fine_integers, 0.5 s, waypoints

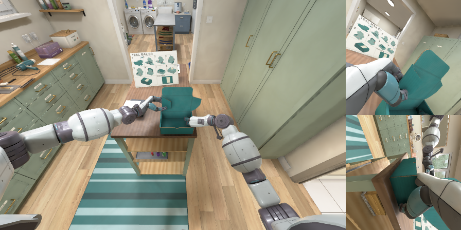R 682 -131 874, 73 16 -66, -10 99 13, 5, tips 22 47 152, 29 72 153, 6 73 153. L 715 53 981, 7 -92 -38, -99 -2 -14, 13, tips 22 -44 150, 30 -76 153, 6 -79 153. Base. Head 0 47. Camera 106 1 1547, 68 0 -73, 0 -100 0
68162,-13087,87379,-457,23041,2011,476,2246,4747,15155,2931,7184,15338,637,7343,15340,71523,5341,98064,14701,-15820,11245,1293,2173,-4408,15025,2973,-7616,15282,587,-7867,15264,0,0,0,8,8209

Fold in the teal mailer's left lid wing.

68499,-13120,86019,-546,22551,1859,0,2240,5911,14788,2964,6315,15101,651,6929,15186,71924,4341,97464,14701,-15825,11314,0,2251,-5344,14831,2976,-6777,15111,589,-7388,15196,-8,22,-1,4,8209
